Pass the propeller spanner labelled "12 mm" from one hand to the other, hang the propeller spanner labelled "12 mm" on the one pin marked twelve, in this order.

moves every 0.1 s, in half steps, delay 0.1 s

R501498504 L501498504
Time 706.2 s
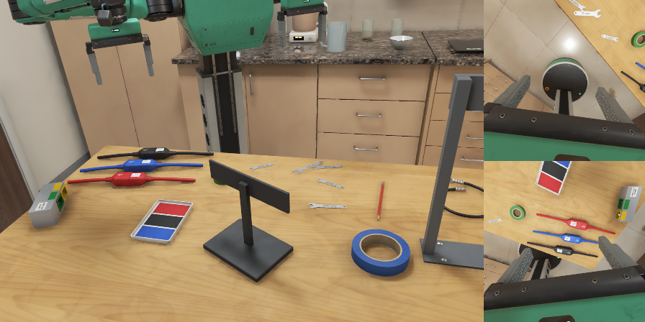C530 R424567478500600500405500468110e353527536 L539568535500600499406500467110e616534583

L501504499500496500500
L502512493500488500460e499496499
L500528483500476500460e494498494
R501496501 L499546470500460500460e492516488
L497564459500446500462e485530481
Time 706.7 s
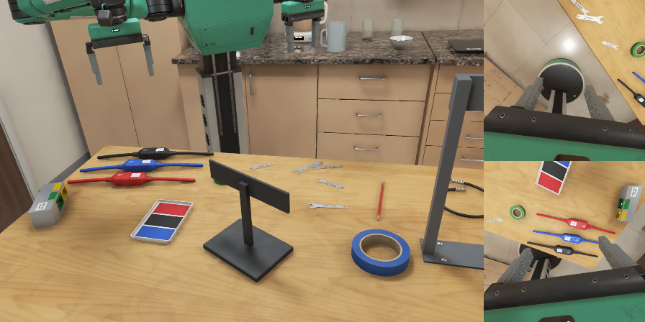C530 R424567478500600500405500468110e353527536 L539572532500600500411500454060e616534582

L496576449499438501500e482536478
L497580445500432500500
L497580445499430499500
R501498504 L497580448497432500500
L497580448497432500500
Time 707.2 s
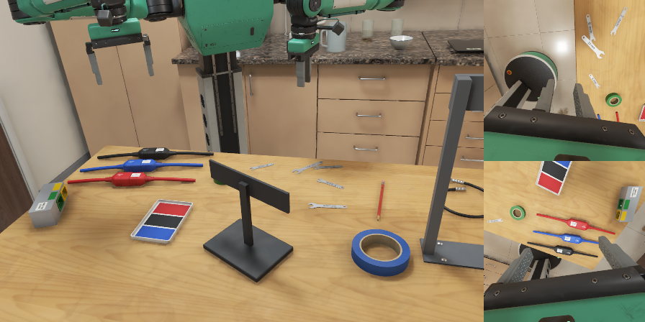C530 R424567478500600500405500468110e353527536 L537594516500600500455500410032e610543576

L497582445499430499500
L499586443500430500500
L497588445499432501500
L497594448497436500500
L497588456497446500500
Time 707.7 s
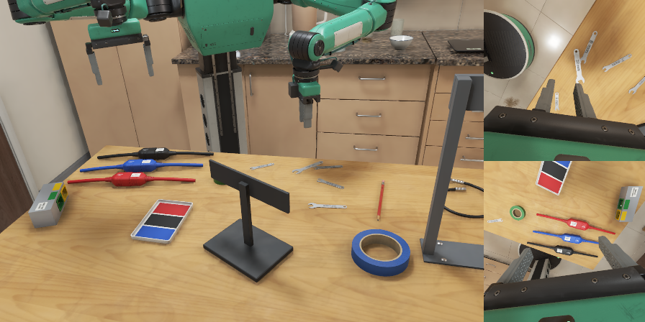C530 R424567478500600500405500468110e353527536 L537619500500600501520501402032e601556570

L498576469497458500500
L499552482499472499500
L500528492499486499500
L501510499
L501502501499500501500
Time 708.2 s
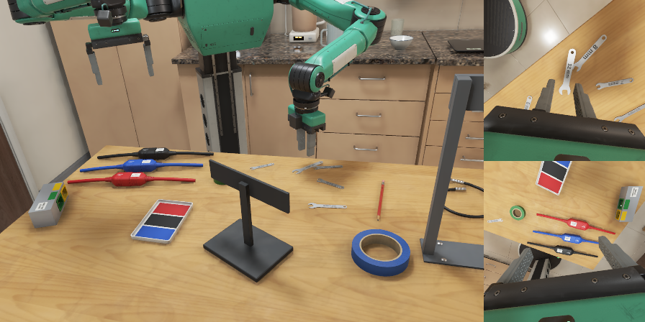C530 R424567478500600500405500468110e353527536 L536634493500600500547500412032e592565567

hold
hold
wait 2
L501498504
L501496507
hold
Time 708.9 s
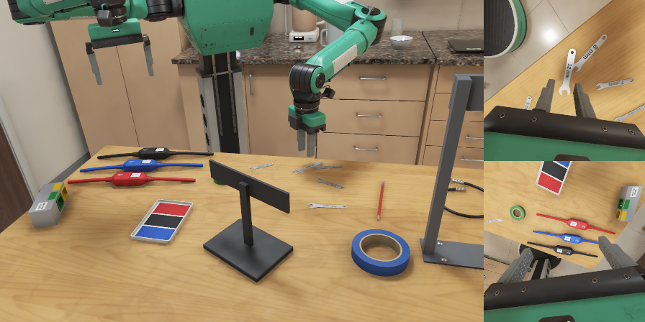C530 R424567478500600500405500468110e353527536 L536635493500600500547500412032e593566567

hold
L501500501
L500506497
L497516491
L497528489500498500500
L499538490
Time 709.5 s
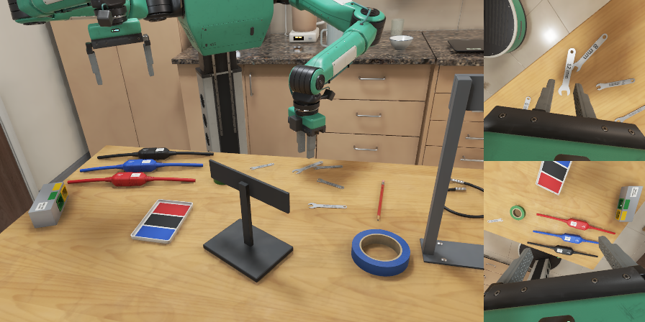C530 R424567478500600500405500468110e353527536 L536636493500600500547500412032e591567566

L499536496
L500528500
L501518504
L501510504
L503506503
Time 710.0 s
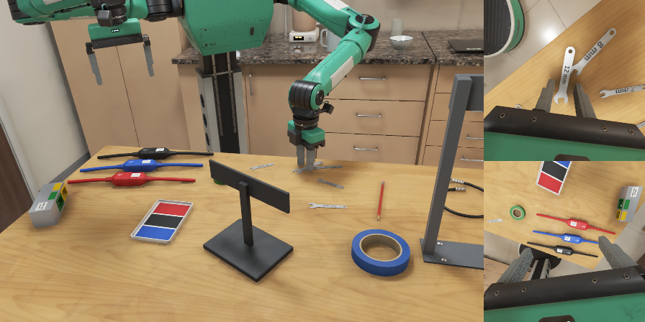C530 R424567478500600500405500468110e353527536 L535645491500600500548500412032e588571566

L501506501
hold
hold
L500500503500500500468
hold
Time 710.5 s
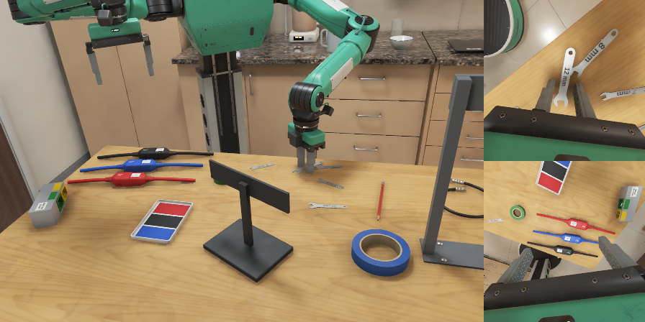C530 R424567478500600500405500468110e353527536 L536647491500600500548500412032e588571566

hold
hold
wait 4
R508498503499502499500 L500492503
R517496500499506499500 L500482503
R531496498499514496500 L503464500
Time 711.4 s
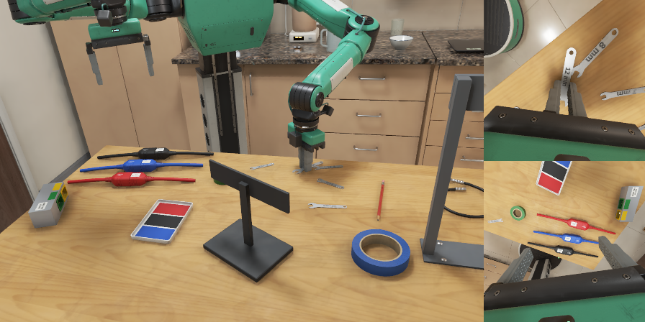C530 R425567478501600500405501469110e353527536 L535646491500600500548500412012e588571566

R545496495497520491500 L504450499
R557496493497522489500 L503448494503494503500
R564496492497526489460 L502452490506486506500
R565496490497528489460 L502456484510478510500
R565494490496528487460 L502460482514470514500
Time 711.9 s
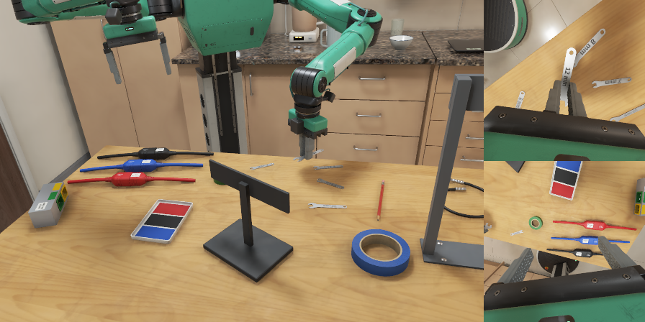C530 R438567475508600497401508488098e359526531 L536635489498600502552503415012e589566565

R567494492496528487460e533490477 L500460480517464517500
R567496492495528489476 L498460480516460520500
R565494490495528489500 L499458479516458520500
R564496492496528487500 L501458477518458519500
R565496490496528487500 L499458476518460519500
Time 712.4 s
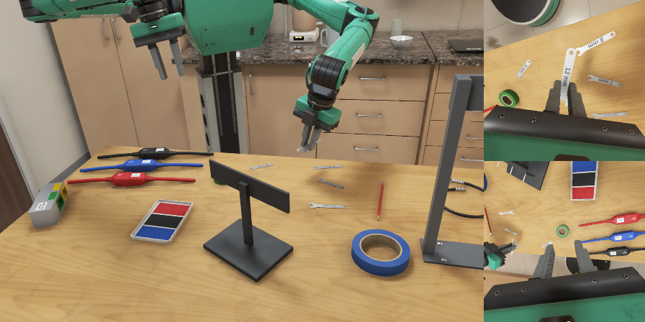C530 R456566472518598490403519514034e367524525 L536624483478597513576526440012e585564562

R564494489496528487500 L498458477516460520500
R565494490496528487500 L498458477516458520500
R565494493496528487500 L501458477516458520500
R564494492496528487500 L501458475518458522500
R564494489496528487500e543492481 L501456475519458520500
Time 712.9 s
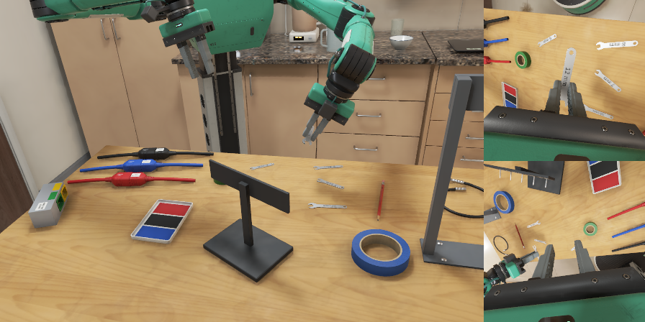C530 R474565468525595481413531539034e377524519 L535612475453587515585549480012e580562559

R564496489497528489500 L498456474518460519500
R564494489496528490500 L501456475516460520500
R564494492495526489500 L501456475516458520500
R564494492496526487500 L501456475516458520500
R562494490496528487500 L501456475518458519500
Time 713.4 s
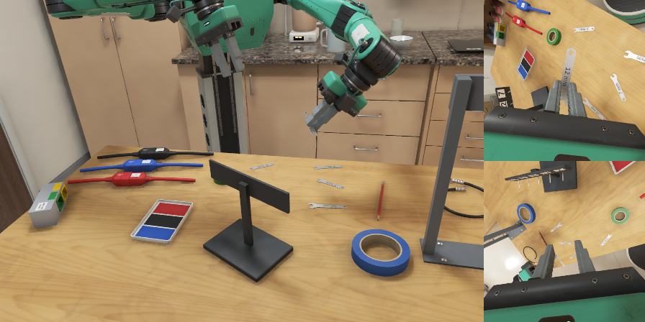C530 R491564464529591471431541559034e389522514 L535601467432573506573565522012e578560557

R562494490496528487500 L502456473519458520500
R562496490496528487500 L503456472518458522500
R564496489496528487500 L503456472516458520500
R562494490495528489500 L503456475516458520500
R561494492495528489500 L502456473516460520500
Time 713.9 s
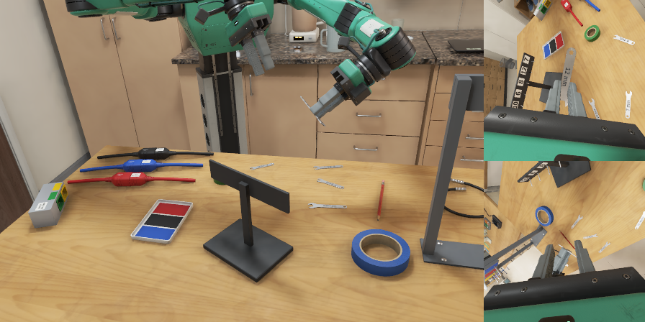C530 R509563460530586460455550574034e404521510 L535589458420559488542569559012e581560559

R560494490496528487500e565496493 L505456473516460520500
R560494490497528489500e568494496 L502458473516460520500
R554492490496524490500 L503464475517462517500
R545494493496520490500 L505468479514468514500
R530498496499514493500 L503476486508478512500
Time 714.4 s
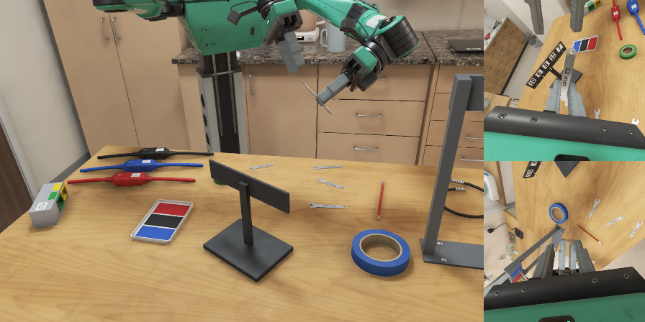C530 R525562456527582450481556581034e421519509 L537578449419548466503562579012e587561562

R516498499499508496500 L500484494504488507500
R506496500499504499500 L497492500503494503500
L497496503
hold
hold
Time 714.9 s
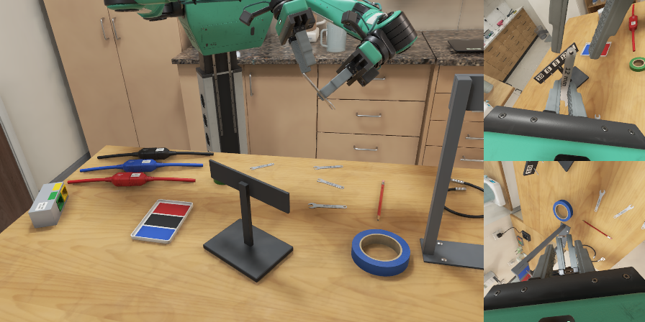C530 R530562455526581447489557581034e426520509 L537575447421545458490558581012e588561563

hold
hold
R497496506 L496498504
hold
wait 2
R499502499499502499500
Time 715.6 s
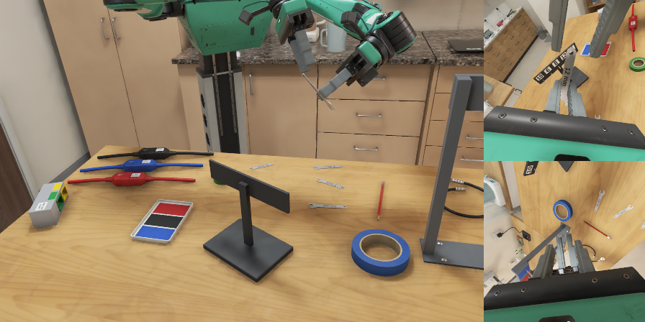C530 R530562456526581447489557581034e426519509 L537575447421545459490558581012e588561563

R497506494499504499500
R497512491
R500518489500502500500
R503522486
R505520487
